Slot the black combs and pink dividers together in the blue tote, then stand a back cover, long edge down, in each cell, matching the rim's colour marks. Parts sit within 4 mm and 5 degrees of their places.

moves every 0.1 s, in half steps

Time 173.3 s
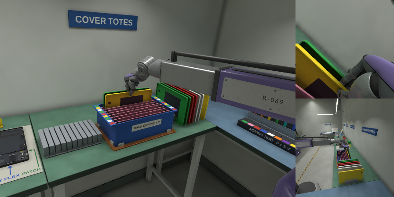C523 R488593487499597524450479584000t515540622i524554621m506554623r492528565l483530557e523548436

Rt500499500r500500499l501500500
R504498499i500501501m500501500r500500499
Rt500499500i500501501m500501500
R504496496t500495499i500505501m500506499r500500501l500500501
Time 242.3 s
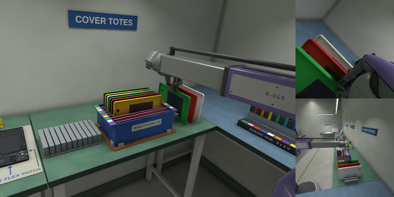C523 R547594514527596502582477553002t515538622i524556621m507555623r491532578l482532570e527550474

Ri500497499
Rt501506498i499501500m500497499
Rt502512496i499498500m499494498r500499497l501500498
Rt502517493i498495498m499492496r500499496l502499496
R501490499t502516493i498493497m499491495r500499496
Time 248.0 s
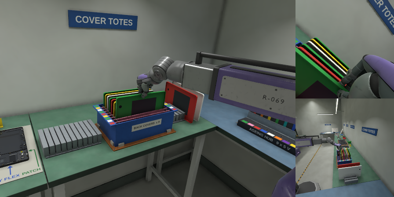C523 R503587464499596528456474586000t514540621i524552620m506553622r492528564l483531557e538543411

R503542500
R503528500
R503518500
R503508500
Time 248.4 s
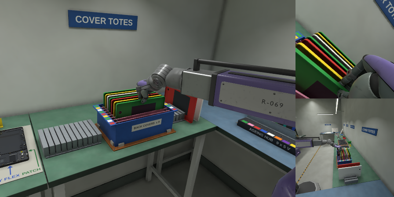C523 R503593464499596528456474586000t514540621i523552620m506553622r492528564l483531557e538549411

R503504500t501510497i499496499m499493497
Rt500503499i500499500m500498499r500500499
Rt500499500i500501500m500501500r500500499
R503502500r499500500
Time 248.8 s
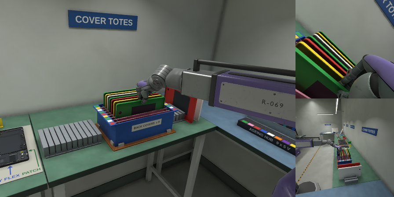C523 R503593464499596528456474586000t514539622i524553621m506555623r492528564l483531557e538549411

Rt500499500i500501500m500501500r499500500
R503498497t500499500r500500499
R504496496t500497500i500503501m500503500r500500499
R504496496t500495500i500506502m500505500r500500503l500500503
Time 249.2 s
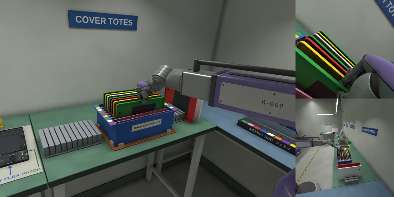C523 R503593464499596528456474586004t514537621i524556621m506557623r492528565l483531557e538550410

R506496497t501496500i500506501m500505500r500501507l500500505
Rt501498500i500504501r500501505l499501510
R504498499r500501503l500500506
Rr500501503
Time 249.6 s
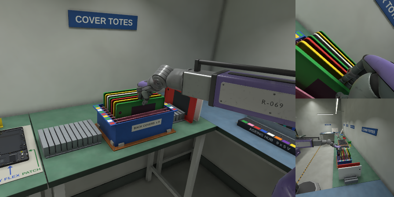C523 R504593463499596528456474586012t515534621i524561623m506561623r492530572l482531565e538549410

Rr499501503l500501502
Rr499501503l500501502
R501490499r499501503l500501502
R503474497r500501503l500501502
R513460504500506500500t500498500i500503500m500502500l500501502
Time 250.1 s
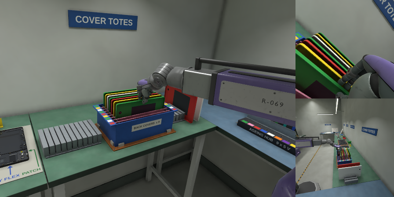C523 R504590463499596528456474586012t515534621i524561623m506561623r491531577l482532567e538548410

R528450520500516500500r500500502l500500504
R546456544500530500500m500502500r500500501
R566474567500544500500l500500501
R579490582500554500500l500500501
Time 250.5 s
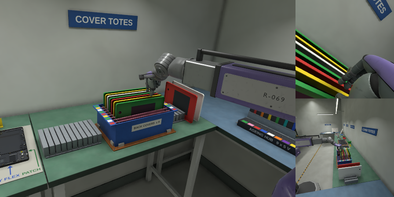C523 R514584473505596527477474594016t515532621i524563623m506563623r491531578l482532570e539541415

R585498587499558499500
R586498589499560499500
R588498590499560499500
R589498589500560500500
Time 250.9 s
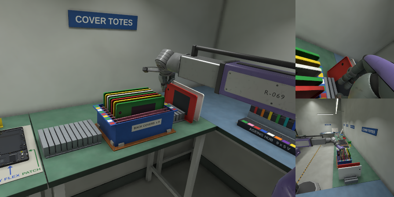C523 R531583490515596522517476596016t515532621i524563623m506563623r491531578l481532571e539541430

R586498589500558500500
R586498589500558497500
R586498589500558497500
R586498589499558499500
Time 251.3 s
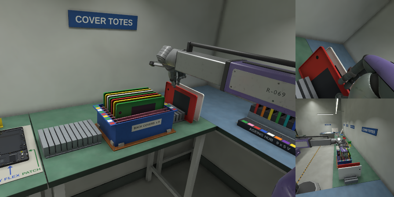C523 R549583508522597513552476582016t515532621i524563623m506563623r491531578l481532571e540541452

R588496590500560500500
R584502586499556499500
R575510575499550499500
R557520556499538499500
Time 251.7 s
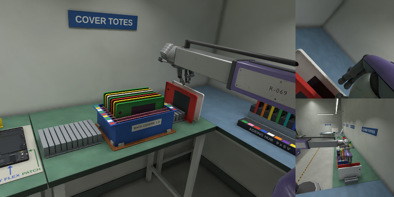C523 R565585524526597503579477557016t515532621i524563623m506563623r491531578l481532571e543541478

R532526530501522499500
R514526512
hold
hold
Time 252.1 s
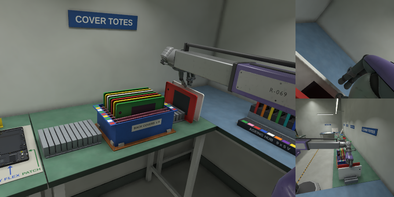C523 R567589527526596502582476552016t515532621i524563623m506563623r491531578l481532571e545545485

hold
R501504499
R504512499
R504516499
R501514499t500501500i500497499m500498500
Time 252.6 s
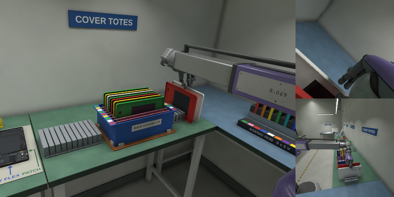C523 R568591527526596502582476552016t515532621i524563623m506563623r491531578l481532571e545547485

R501514499t500504501i500494499m500495500
R501514499i500496499
Rt500504500i500499500m500495500
Rt500505500i500498500m500495500
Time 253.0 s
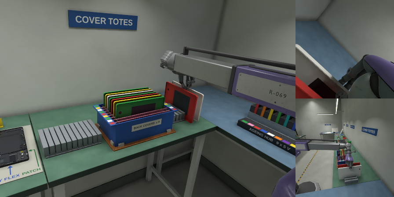C523 R567594527526596502582476552008t515536622i524559622m506558623r491531578l481532571e545550485

Rt500505500i500496499m500495500
R501498499t500505500i500495499m500495500
Rt500500499i500496499m500499500
Rt500502499i499500500m500498499
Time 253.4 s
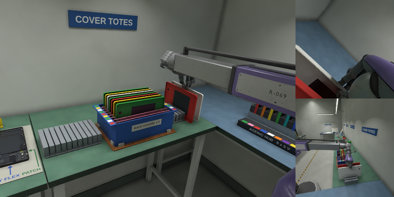C523 R567594527526596502582476552001t515538622i524555621m506555624r491531578l481532571e545550485

Rt501509497i499498500m500496498r500500498l501500499
Rt502515494i499496498m499493496r500499496l502499496
Rt502518493i499493498m499491496
Rt502516493r500499496l502499496
